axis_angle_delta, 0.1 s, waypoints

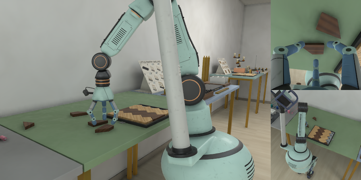R 269 156 842, -2 -2 -100, -30 -95 2, 70, tips 0 -43 146, 37 22 146, -37 22 146. Base. Camera -373 793 1130, 59 -79 -17, -80 -60 2

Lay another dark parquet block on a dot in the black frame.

position: -0.2 0.5 -0.4; rotation: 0.89 0.41 -0.19 0.6; gripper: 7.0; thumb: 0.0 0.1 0.0; index: 0.0 0.0 0.0; middle: 0.0 0.0 0.0
base: 0.0 0.0 0.0
